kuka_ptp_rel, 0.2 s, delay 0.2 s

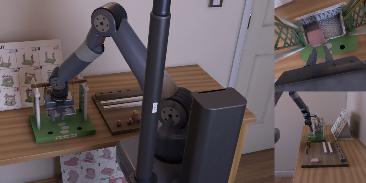R joints -44 52 87 -22 31 61, 461 324 83, 29 0 -96, 2 -100 0, 26. Torso joints 567. Base. Camera -956 584 1021, 80 -34 -49, -35 -93 8

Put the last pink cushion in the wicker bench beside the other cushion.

PTP_REL {A1 0.54, A2 0.48, A3 -1.22, A4 0.60, A5 0.56, A6 -1.18}
